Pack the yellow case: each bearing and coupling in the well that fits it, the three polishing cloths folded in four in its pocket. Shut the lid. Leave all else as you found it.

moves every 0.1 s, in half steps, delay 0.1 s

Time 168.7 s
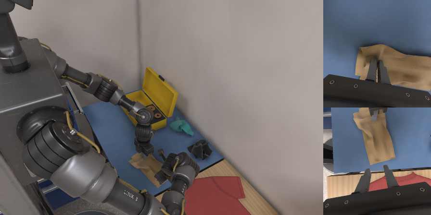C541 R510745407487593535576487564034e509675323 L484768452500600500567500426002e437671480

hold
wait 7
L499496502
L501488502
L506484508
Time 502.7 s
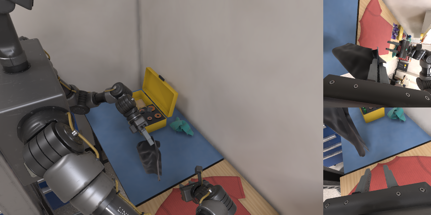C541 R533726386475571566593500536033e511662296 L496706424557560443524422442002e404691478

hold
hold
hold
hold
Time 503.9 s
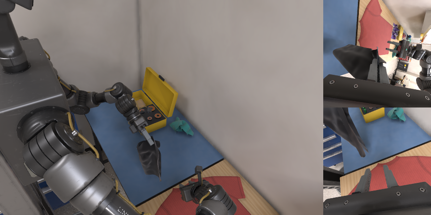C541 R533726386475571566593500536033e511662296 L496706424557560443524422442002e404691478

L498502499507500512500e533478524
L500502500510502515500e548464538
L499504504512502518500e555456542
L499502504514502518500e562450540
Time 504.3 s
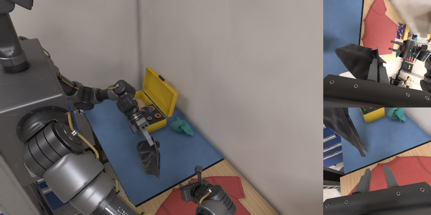C541 R533726386475571566593500536033e511662296 L496707424550568447530429437002e412686484

L499504504513502520500e565446537
L499504502513502520500e565444528
L498502501513502520500e563442521
L498502501514502518500e561440519
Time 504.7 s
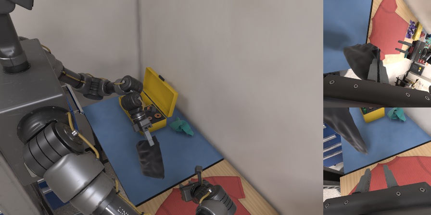C541 R533726386475571566593500536033e511662296 L496707424541578453538438431002e421678490

L497502503514502518500e558442514
L497502503512504518500e552450508
L499500502508502515500
L499500502507502512500e531466500
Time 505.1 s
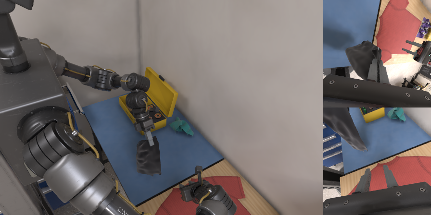C541 R533726386475571566593500536033e511662296 L495708425530586459544450425002e433666493

L499500502506502508500
Le515480504
L498500499501500502500
hold
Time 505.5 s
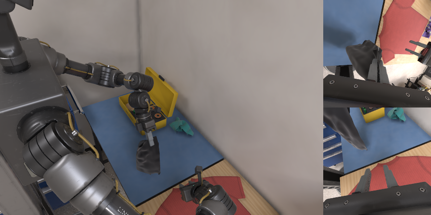C541 R533726386475571566593500536033e511662296 L495708425525589462546455423002e438661493

hold
hold
hold
hold
hold
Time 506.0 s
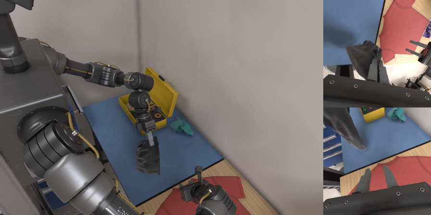C541 R533726386475571566593500536033e511662296 L495708425525589462546455423002e438661493

hold
R498502501 L493512511e489498516
R496504505 L488522522e479494532
R494506507498500499500 L483530533499500498500e469492543
R493506509496502499500 L481534538e463496544
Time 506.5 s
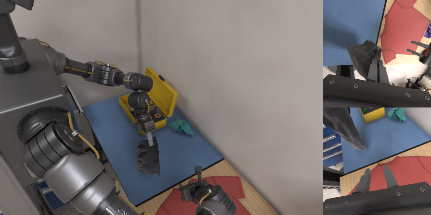C541 R532727387475571566593500536033e511663297 L494710427525589462546455423002e436660495

R493506511496502499500 L478538542496500499500e456506540
R493508511496502499500 L477536537
R491510510496500499500 L477538537498500499500
R489512511496500499500 L480538536497500497500
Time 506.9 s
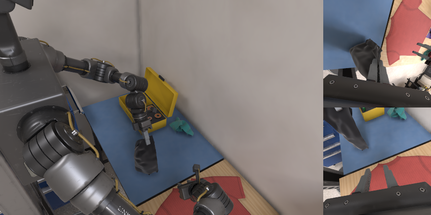C541 R531728389476573564594500535033e511664298 L490717434526588460545453424002e428661503

R490512514495502496500 L480538536
R488510513495502496500 L478538535497500497500e450524515
R488510513494502498500 L477538537e451524511
R490512512 L477540537499500498500e453520512
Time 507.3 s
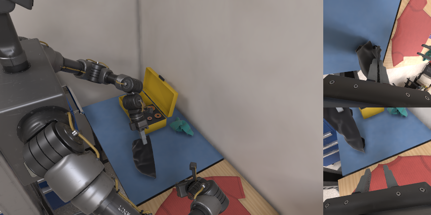C541 R529731391478575562594500534033e510665300 L486725442527587459544451425002e418665507

R490512512496502499500 L480538536497500497500
R490514512494502498500 L480540534
R487514515492502498500 L480540534494498498500
R486516519492502498500 L481540532492500498500
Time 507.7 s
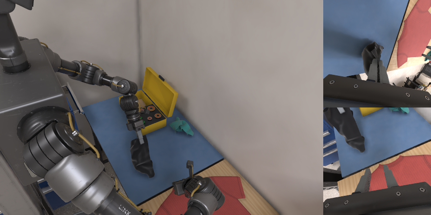C541 R527734394479578559594501533033e510668303 L481734450528586457543448426002e407669510

R484516520493502496500 L480540534493500496500
R484516520493502496500 L481540532493500496500
R484518520492502498500 L480540534493500496500
R484518520494502498500 L481540532493500496500
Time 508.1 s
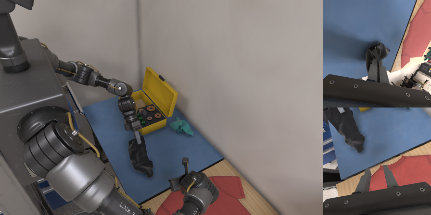C541 R524737398481581556595500532033e509670306 L478741456530583453543444429002e401671511

R485518519492502498500 L481540532493500496500
R485518519492502498500 L481542532492500498500
R484516520492502498500 L481540532493500496500
R485516519493502496500 L481540532491500495500
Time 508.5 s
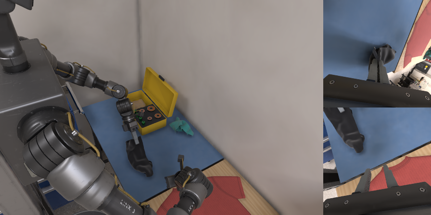C541 R521740402483584552595501530033e508672310 L474750462532579448541439432002e396672511

R485516519493502496500 L481538532491500493500
R487516517494502498500 L481536530491500493500
R489514518494502498500 L482532526491500495500
R490512514494502498500 L487528523493500496500
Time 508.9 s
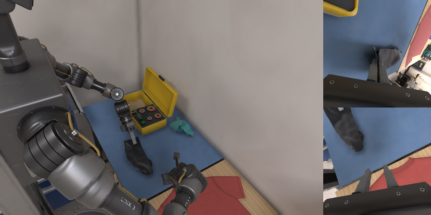C541 R518744405485586548596500529033e508675315 L470758469535575443538433436002e392674510

R491510510 L491522518495500496500
R493506509496502499500 L492516512497500497500
R497504503 L496508507
L498502501498500499500
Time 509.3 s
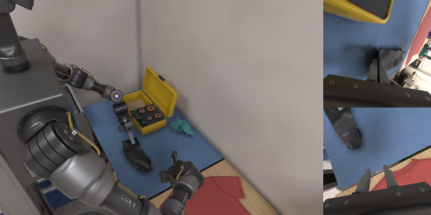C541 R516746408487588545596500528033e507676318 L467763473537571440536430439002e393675509

R498500499
L500500500
hold
R500500500
L503490497502500501500
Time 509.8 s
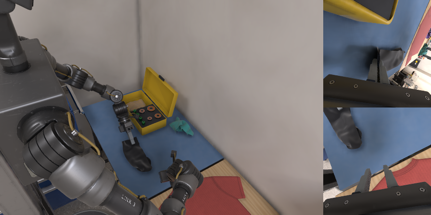C541 R516746408487588545596500527033e507676319 L467763473537571439536429439002e393675509

L508474488503500503500
L512458478507500504500
L514448473509500505500e495482517
L517442469509500505500
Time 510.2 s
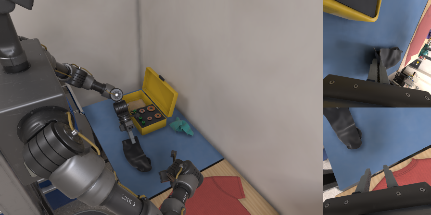C541 R516746408487588545596500527033e507676319 L469758471536573441537431438002e392674511

L517438469509500507500
L517440469509500507500
L517440469509500507500
L519440468509500505500
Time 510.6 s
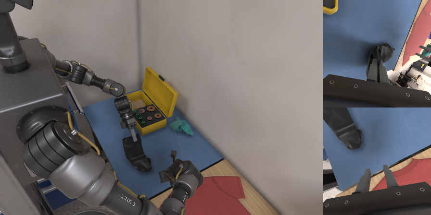C541 R516746408487588545596500527033e507676319 L472745464532579447541438433002e394670514

L520440466509500505500
L521444462509500505500
L524446459507500504500
L524448457505502504500
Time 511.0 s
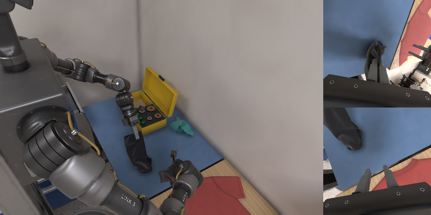C541 R516746408487588545596500527033e507676319 L476734458530582452543443429002e399668514

L524448457505502504500
L524450457507500504500
L525450455507500504500e564478487
L524450457507500504500
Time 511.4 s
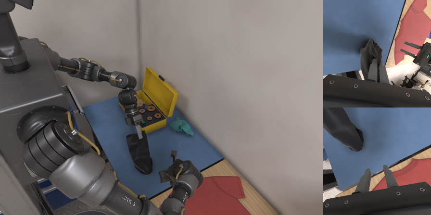C541 R516746408487588545596500527033e507676319 L481724449528585456544448427002e410665512

L522450458505500504500
L521454460505500504500e563460488
L520460466506500502500e562448494
L516466473506500502500e553450496
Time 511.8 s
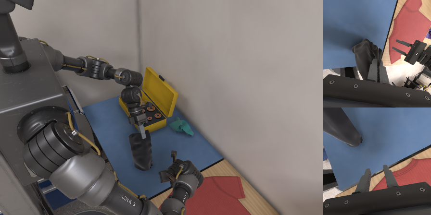C541 R516746408487588545596500527033e507676319 L486713440526588460545452425002e426656509

L513474477e541462493
L508482486501500502500e526476495
Le513488497
hold
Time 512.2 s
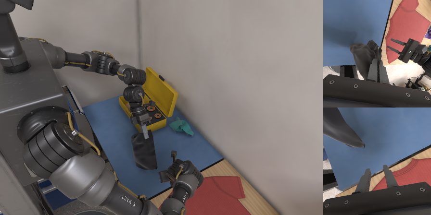C541 R516746408487588545596500527033e507676319 L489708436525589462546455424002e432650508

hold
hold
hold
hold
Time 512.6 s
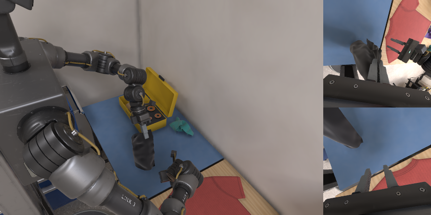C541 R516746408487588545596500527033e507676319 L489708436525589462546454424002e432650508

hold
hold
hold
hold
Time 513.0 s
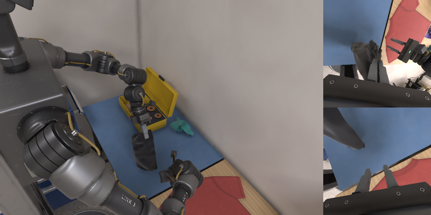C541 R516746408487588545596500527033e507676319 L489708436525589462546454424002e432650508

hold
hold
hold
hold
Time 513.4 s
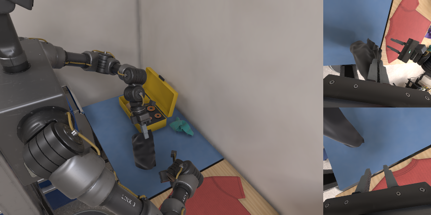C541 R516746408487588545596500527033e507676319 L489708436525589462546454424002e432650508

hold
hold
hold
hold
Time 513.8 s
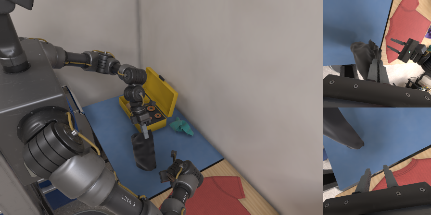C541 R516746408487588545596500527033e507676319 L489708436525589462546454424002e432650508

hold
hold
hold
hold
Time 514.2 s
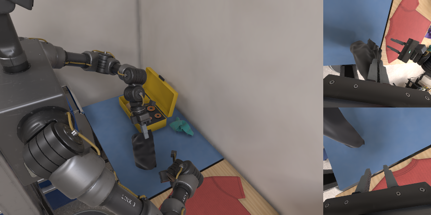C541 R516746408487588545596500527033e507676319 L489708436525589462546454424002e432650508

hold
hold
hold
hold
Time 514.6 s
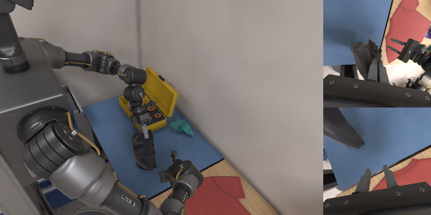C541 R516746408487588545596500527033e507676319 L489708436525589462546454424002e432650508

hold
hold
hold
hold
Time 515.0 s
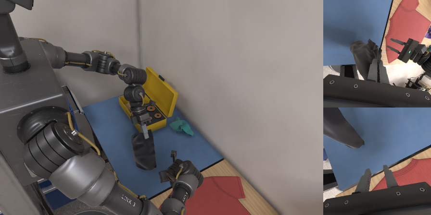C541 R516746408487588545596500527033e507676319 L489708436525589462546454424002e432650508

hold
hold
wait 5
L491510495
L479520494
